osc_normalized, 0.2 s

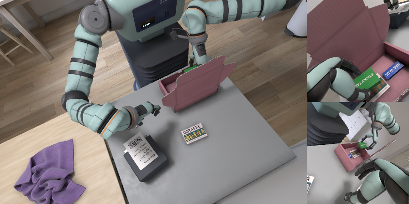R 479 -218 142, -1 0 -100, -25 97 0, 44, tips 13 11 105, 18 67 106, 3 68 105. L 372 38 108, -10 -14 -99, -99 1 10, 35, tips 13 -14 104, 18 -61 105, 4 -62 105. Base. Camera 729 -225 705, -46 8 -88, 43 89 -14

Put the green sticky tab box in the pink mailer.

[0.005, 0.003, 0.002, 0.005, -0.009, 0.007, -0.10, 0.000, 0.000, 0.000, 0.000, 0.000, 0.000, 0.000, 0.000, 0.000, 0.034, -0.106, -0.027, -0.075, -0.129, 0.073, 0.50, 0.000, 0.000, 0.000, 0.000, 0.000, 0.000, 0.000, 0.000, 0.000, 0.000, 0.000, 0.000]
